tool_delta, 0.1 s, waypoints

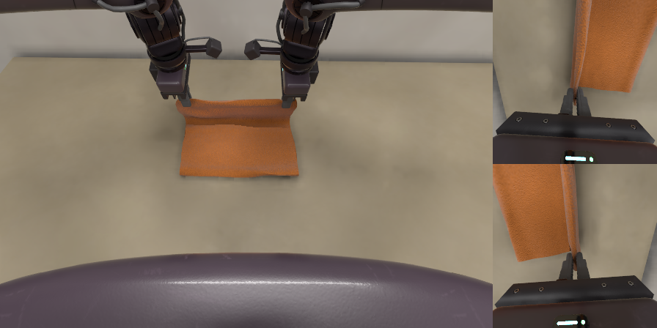R 97 418 414, 0 99 15, 0 -15 99, 7. L -145 418 418, 1 99 14, -1 14 -99, 7. Base. Head 0 60. Camera 730, 0 87 49, 100 0 0

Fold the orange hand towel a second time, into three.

R498479510494500500498 L500521511506500500499 B500500500 E495501
